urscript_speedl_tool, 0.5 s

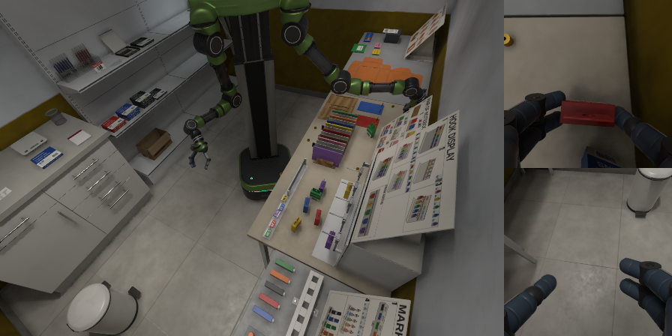R -436 1005 872, -18 77 -61, -96 -1 28, 64, tips 0 -41 145, 12 40 146, -12 40 146. L 851 943 1099, 24 91 33, 80 0 -60, 45, tips 0 31 145, 12 -31 147, -12 -31 146. Base. Camera 996, -9 77 63, 99 12 0

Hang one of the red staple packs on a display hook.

speedl(in_tool([0.000, 0.000, 0.000, 0.00, 0.00, 0.00]), a=5) # right
rq_move(125) # right
set_thumb([0.000, 0.000, 0.000]) # right
set_index([0.000, 0.000, 0.000]) # right
set_middle([0.000, 0.000, 0.000]) # right
speedl(in_tool([0.043, 0.001, -0.097, -0.02, 0.00, 0.05]), a=5) # left
rq_move(196) # left
set_thumb([0.000, 0.000, 0.000]) # left
set_index([0.000, 0.003, 0.000]) # left
set_middle([0.000, 0.003, -0.001]) # left
set_base([0.000, 0.000, 0.000])
